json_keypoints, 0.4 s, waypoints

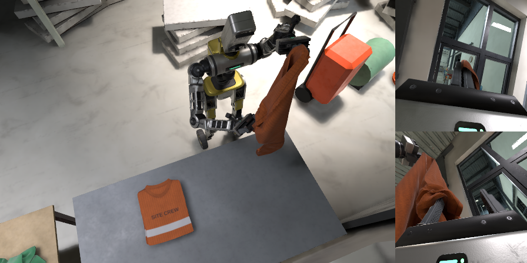R 566 -130 1406, 45 10 89, 41 -91 -11, 86. L 546 8 1770, 85 -18 50, -21 -98 0, 3. Base. Camera 1018 -526 2430, -44 13 -89, 35 94 -4
{"right": {"points": [511.0, -141.8, 1299.7, 544.1, -82.2, 1411.7, 587.1, -178.0, 1400.2]}, "left": {"points": [444.2, 29.2, 1709.7, 543.6, -3.0, 1769.8, 548.2, 19.0, 1769.7]}, "base": [0.0, 0.0, 0.000]}

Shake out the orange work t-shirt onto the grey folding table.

{"right": {"points": [517.9, -136.8, 1295.1, 542.5, -83.1, 1412.1, 602.8, -167.0, 1390.3]}, "left": {"points": [444.0, 27.9, 1710.4, 544.2, -2.3, 1769.9, 548.2, 17.3, 1769.8]}}
